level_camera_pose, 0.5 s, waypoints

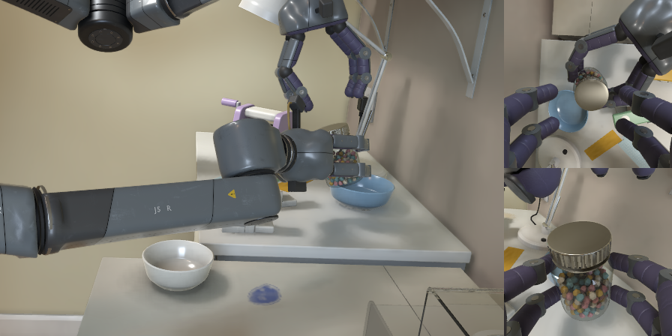R 180 272 953, 65 22 73, 76 -31 -58, 54, tips 22 -42 175, 22 31 175, -22 34 175, -22 -42 176. L 145 162 968, 31 94 -10, -94 29 -18, 71, tips 22 45 176, 22 -45 176, -22 -45 176, -22 45 176. Camera 390, 3 30 95, 100 -8 0
R545568488565522573576469442054t500500500i500500500m500500500r500500500 L536540492531594490406529482071t500500500i500500500m500500500r500500500

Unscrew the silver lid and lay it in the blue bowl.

R545568488565522573576469442040t500525494i500458483m500456482r500552481
